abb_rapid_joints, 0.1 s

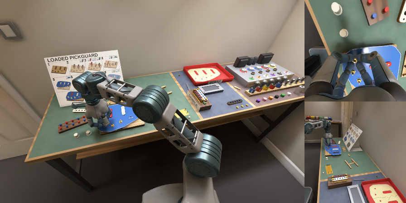R joints 12 -73 44 55 0 82 106, 459 402 44, 0 0 -100, 72 -69 0, 14, tips 0 -16 157, 16 0 157, 0 16 157, -17 0 157. Torso joints 437. Base. Head -3 44. Camera 22 159 613, 72 -3 -69, -5 -100 0
MoveAbsJ [11.7,-73.1,43.8,54.8,-0.3,81.5,105.7], vmax, fine, tool0;
g_MoveTo 13.7;
Set_thumb [0.0,-16.2,156.9];
Set_index [16.1,0.0,156.8];
Set_middle [0.0,16.5,156.7];
Set_ring [-17.4,0.0,157.1];
Set_torso [437.1];
Set_base [0.0,0.0,0.0];
Set_head [-2.7,44.0];

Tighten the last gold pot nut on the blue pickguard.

MoveAbsJ [13.1,-74.7,44.9,53.4,0.1,81.8,76.0], vmax, fine, tool0;
g_MoveTo 17.4;
Set_thumb [0.0,-17.7,156.7];
Set_index [17.5,0.0,156.9];
Set_middle [0.0,18.7,156.7];
Set_ring [-18.4,0.0,157.1];
Set_torso [438.5];
Set_head [-2.6,44.0];
